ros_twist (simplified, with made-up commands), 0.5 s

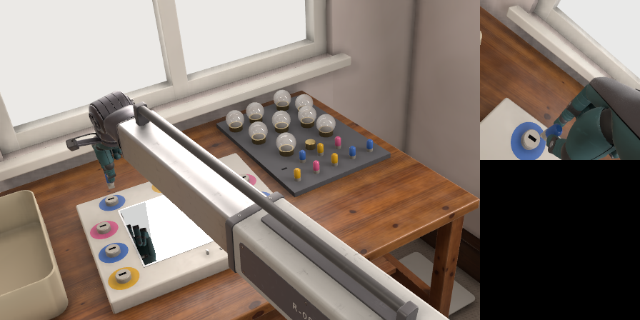R 923 -204 892, 0 4 -100, 91 -42 -1, 0, tips 15 38 122, 16 63 122, 7 33 70, -8 28 64, -17 31 57. Base. Camera -6 374 1566, 57 -62 -54, -78 -62 -10

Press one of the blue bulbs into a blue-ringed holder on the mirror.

twist: {linear: {x: 0.007, y: 0.010, z: -0.030}, angular: {x: 0.00, y: 0.00, z: 0.00}}
gripper: {position: 0.000}
thumb: {thumb_x: 0.000, thumb_y: 0.000, thumb_z: 0.000}
index: {index_x: 0.000, index_y: 0.000, index_z: 0.000}
middle: {middle_x: 0.000, middle_y: 0.000, middle_z: 0.000}
ring: {ring_x: 0.000, ring_y: 0.000, ring_z: 0.000}
little: {little_x: 0.000, little_y: 0.000, little_z: 0.000}
cmd_vel: {linear: {x: 0.000, y: 0.000}, angular: {z: 0.000}}
